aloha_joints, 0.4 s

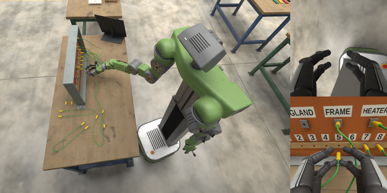R joints 63 16 43 4 106 -55 -7, 525 -669 946, 93 -22 -30, -23 -97 0, 22, tips 18 -19 146, 18 19 147, -18 8 143, -18 -10 144. L joints -17 -46 28 20 0 -22 -153, -147 274 571, -27 11 -96, 96 1 -27, 40, tips 18 28 147, 18 -28 147, -18 -28 147, -18 28 147. Torso joints 819. Base. Camera 485 329 2112, -26 -42 -87, -92 39 8
[-0.295, -0.800, 0.481, 0.350, 0.005, -0.382, -2.670, 0.32, 0.018, 0.028, 0.147, 0.018, -0.028, 0.147, -0.018, -0.028, 0.147, -0.018, 0.028, 0.147, 1.099, 0.287, 0.755, 0.062, 1.843, -0.955, -0.114, 0.18, 0.018, -0.019, 0.146, 0.018, 0.019, 0.147, -0.018, 0.008, 0.143, -0.018, -0.010, 0.144, 0.819, 0.000, 0.000, 0.000]

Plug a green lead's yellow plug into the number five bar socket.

[-0.295, -0.821, 0.501, 0.359, 0.010, -0.391, -2.670, 0.32, 0.018, 0.028, 0.147, 0.018, -0.028, 0.146, -0.018, -0.028, 0.146, -0.018, 0.028, 0.146, 1.049, 0.428, 0.602, 0.084, 1.800, -0.892, -0.097, 0.18, 0.018, -0.019, 0.147, 0.018, 0.019, 0.146, -0.018, 0.001, 0.140, -0.018, -0.003, 0.141, 0.817, 0.000, 0.000, 0.000]
